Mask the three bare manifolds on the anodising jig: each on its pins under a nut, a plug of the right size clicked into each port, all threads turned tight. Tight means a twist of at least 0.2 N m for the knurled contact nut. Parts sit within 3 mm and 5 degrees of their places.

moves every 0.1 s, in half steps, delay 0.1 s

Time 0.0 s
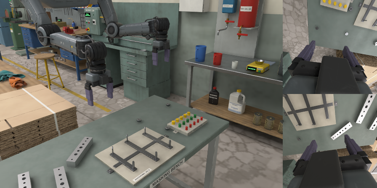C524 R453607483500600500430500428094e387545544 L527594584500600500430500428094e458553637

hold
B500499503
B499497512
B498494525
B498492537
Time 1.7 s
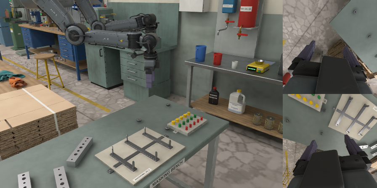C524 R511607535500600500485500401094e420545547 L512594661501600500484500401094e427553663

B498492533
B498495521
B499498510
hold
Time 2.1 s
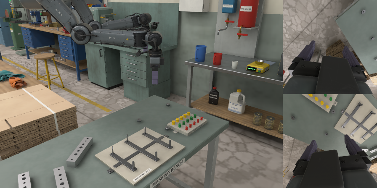C524 R516607546500600500494500400094e426545549 L506594670501600500494500400094e420553666

hold
hold
hold
hold
R492500492500496500500 L498498500
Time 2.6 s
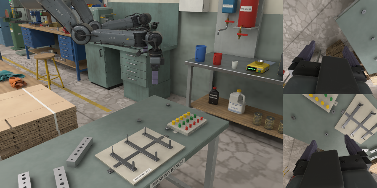C524 R516607546500600500494500400094e426545549 L507594671501600500494500400094e420553666

R482500482500492500500 L496496498500500498500
R458502460500482500500 L492492494500500494500
R437502435500470500466 L488486492500500492500
R419504419500464500500 L482482490498500490500
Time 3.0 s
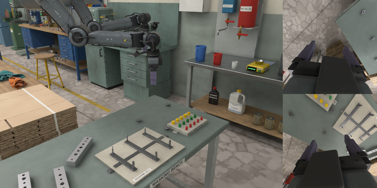C524 R512607541500600500501500400094e421548547 L506593670503600500494500400094e418554665

R413502413500460500500 L480482488498500488500
R409504411500458502500 L482480490500500488500
R409504411500458502500 L482480490500500488500
R411502411500458500500 L482480490498500488500
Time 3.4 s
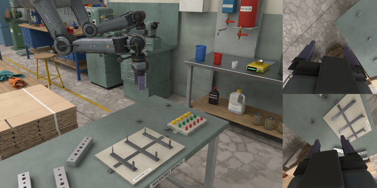C524 R492608522500600500531500405062e405557543 L502589668512599499494500400094e411557662

R409502411500458500500 L482480490498500488500
R411502411500458500500 L482480490500500488500
R411502411498458500500 L482480488500500490500
R411504411498458502500 L482480490500500490500
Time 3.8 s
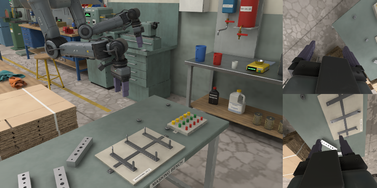C524 R472608502500600501561500420060e393560544 L498584666521598499493500400094e404559659

R411504411500458502500 L482480490500500488500
R411502411500458500500 L482480490498500488500
R411502411500458500500 L482480488498500488500
R411502409498458500500 L484478488500500488500
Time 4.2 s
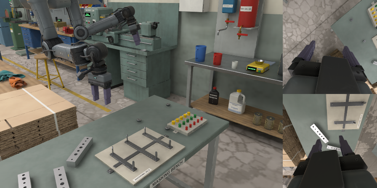C524 R452609482500600500583500444060e390561544 L493580663530595498494500400094e397560657

R409502409498458500500 L482480490500500488500
R411502411500458502500 L482480492498500488500
R411500411500458502500 L482480490498500488500
R411500409498458500500 L482478488500500488500
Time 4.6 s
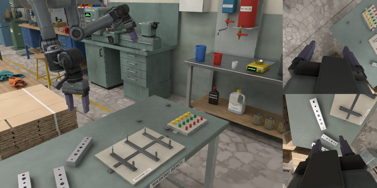C524 R431609462500600500597500474060e390560538 L489575661539592498494500400094e390561657

R409502411498458500500 L482480490500500490500
R409502411500460500500 L482480490498500490500
R411500411500460500500 L482478490498500488500
R411500411498458500500 L480478490500500488500
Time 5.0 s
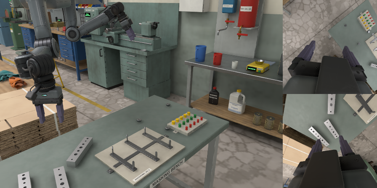C524 R411610442500600500600500506060e388557523 L485570658547588497494500400094e383562658

R413502415498458502500 L482480490500500488500e474502520
R425500425500462502500 L484482492500500488500
R441498441500466500500 L486484492498500490500
R464500466500478500500 L492488496
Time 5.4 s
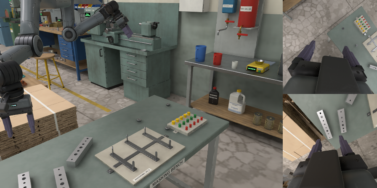C524 R392610423500600500593500537060e376549504 L481565656555584497494500400094e377562663

R482502482498490500500 L496494496500500498500
hold
hold
R500500500500500500500 L500500500
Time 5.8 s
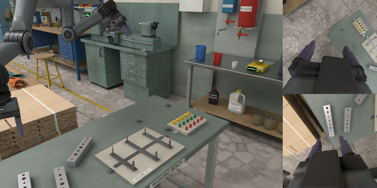C524 R387610418500600500588500547060e371546498 L480564655557582497494500400094e375562665

hold
hold
R500506502e504508502 L500506500e498506504
R500516500e504518502 L500516500e498516504
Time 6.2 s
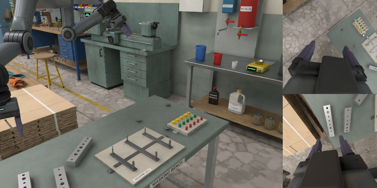C524 R387610418500600500588500547060e371546498 L480564655557582496494500400094e375562665

R500526500e502528500 L500526502e500528500
R500534500e502536500 L500534500e500536498
R500544500e498540500 L500544500e498540506
R500554500e494538498 L500552500e498542522
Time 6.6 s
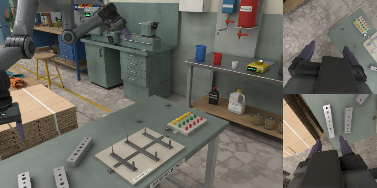C524 R387616418500600500588500547060e371551499 L480569655557582496494500400094e375568666

R500548500e496540498 L500548500e498540514
R500538500e502540500 L500540500e500540498
R500536500e502540500 L500538498e500540496
R500540500e500540500 L500540500e500540500
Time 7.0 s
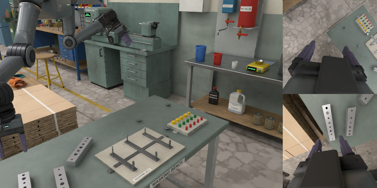C524 R387626418500600500588500547060e370560499 L480580655557582496494500400094e375577668

R500542500e500540500 L500540500e500540502
R500538500e502540500 L500538500e500540496
R500538500e502540500 L500538500e500540496
R500540500e500540500 L500540500e500540500
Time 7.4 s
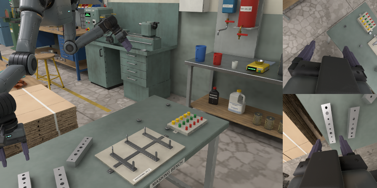C524 R387635418500600500588500547060e370569499 L480589655557582496494500400094e375586668

R500542500e500540500 L500542500e500540502
R500540500e502540500 L500540500e500540500
R500538500e502540500 L500538500e500540496
R500538500e502540500 L500538498e500540498
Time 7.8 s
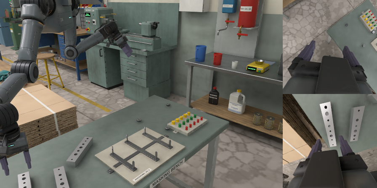C524 R387645418500600500588500547060e370578499 L480598655557582496494500400094e375595669

R500538500e502540500 L500538500e500540498
R500540500e500540500 L500540500e500540500
R500542500e500540498 L500542500e500540500
R500536500e504540500 L500536500e502540492
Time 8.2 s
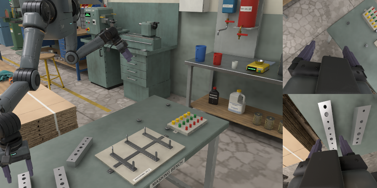C524 R387653418500600500588500547060e370588499 L480607655557582496494500400094e375604668

R500526500e508540500 L500526500e504538476
R502514500e506524500 L500514500e502524482
Re502506500 Le500506496
hold
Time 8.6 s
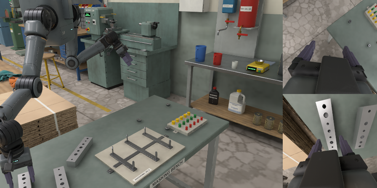C524 R387659418500600500588500547060e371595499 L480613655557582496494500400094e375612665

hold
hold
hold
R500504500
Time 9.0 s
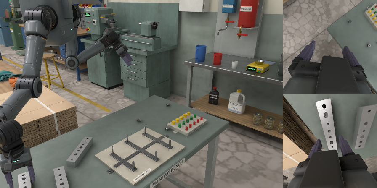C524 R387659418500600500588500547060e371595499 L480613655557582496494500400094e375612665

R500510500
R500522500
R500530500
R500526502
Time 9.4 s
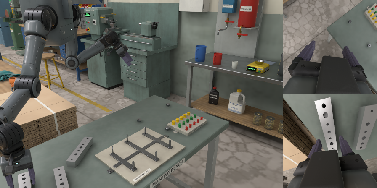C524 R387663418500600500588500547060e370595499 L480613655557582496494500400094e375612665

R500520502
R502512500
hold
hold
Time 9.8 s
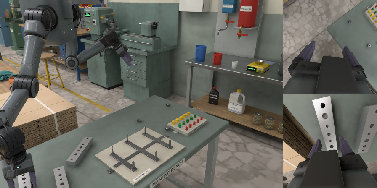C524 R387666418500600500588500547060e368594498 L480613655557582496494500400094e375612665

hold
R500514500
R502528498502500500500
R500532498
R500528498
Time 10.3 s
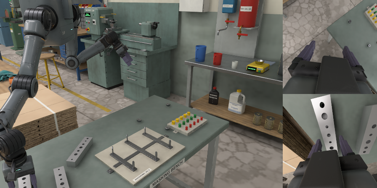C524 R387670418500600501588500547060e367593497 L480613655557582497494500400094e375612665

R500522502
R500512502
hold
hold
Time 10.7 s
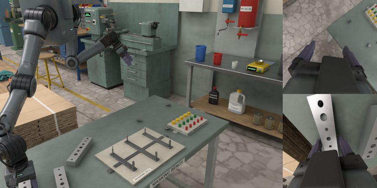C524 R387674418500600501588500547060e367593496 L480613655557582497494500400094e375612665

R500500500500500500469
hold
hold
hold
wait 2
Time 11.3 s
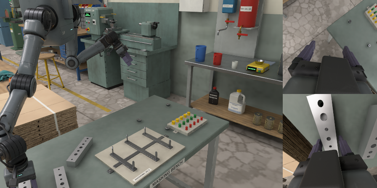C524 R387674418500600501588500547050e367592496 L480613655557582497494500400094e375612665

hold
hold
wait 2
R506482502500502500500
R514460506500508500500
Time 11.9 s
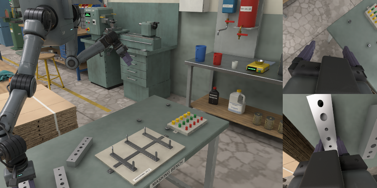C524 R387674419500600501588500547042e367592496 L480613655557582496494500400094e375612666

R538434516498528500500
R564414533498552500500
R589426551500570500500
R605452561500582500500
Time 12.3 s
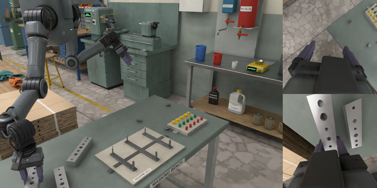C524 R397660425500600500598500520042e375599504 L480613655557582497494500400094e375612666

R609474565500588500500
R609486563500588500500
R611492563500586500500
R611494563500586500500
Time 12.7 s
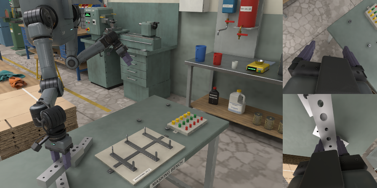C524 R421656439500600500588501453042e389605519 L480613655557582497494500400094e375612666

R611496565500586500500
R609496565500586500500
R609496565500588498500
R609494563498588498500
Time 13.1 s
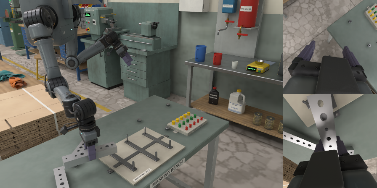C524 R446656454499600501539501408042e393607526 L480613655557582497494500400094e375612666

R609494565500586500500
R609494565500586500500
R609494565500586500500
R607494563500582498500
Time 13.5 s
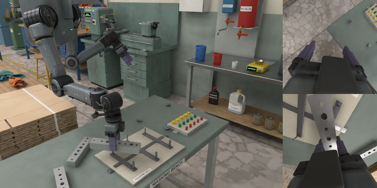C524 R471656469499600500472500404042e400605527 L480613655557582497494500400094e375612666

R601494559500568498500
R591494553500550500500
R570494539500528500500
R544496524500510498500
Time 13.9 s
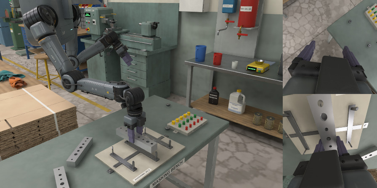C524 R492656482499600500431499428042e413599528 L480613655557582497494500400094e375612666

R520502512
R506506504500500500500
R502504500
R502498498
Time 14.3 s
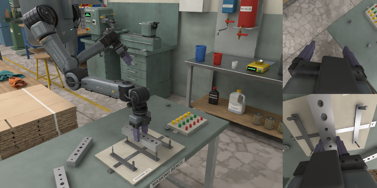C524 R496658485500600500429500430042e418597529 L480613655557582497494500400094e375612666

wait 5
R502494498
hold
hold
hold
R500496498
R498496496
R498498496
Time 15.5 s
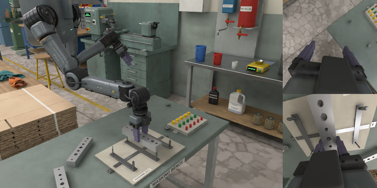C524 R496658485500600500429500429042e418597529 L480613655557582497494500400094e375612665

R500502498
R502504500
R502506500
R502506498
